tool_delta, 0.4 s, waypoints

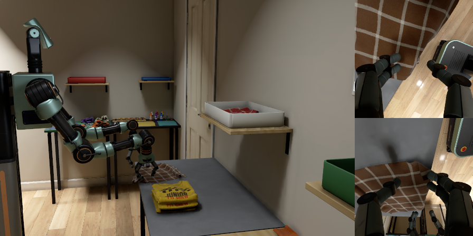R -164 610 1620, -4 95 30, -97 4 -25, 50, tips 0 -34 146, 12 33 147, -12 33 147. L -236 611 1793, 15 95 -26, -77 -6 -64, 50, tips 0 34 145, 12 -33 146, -12 -33 147. Base. Camera 1413, 0 18 98, 100 -1 0

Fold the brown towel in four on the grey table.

R498495490499501500500t500500500i500500500m500500500 L503496489500499502501t500500500i500500500m500500500 B500500500
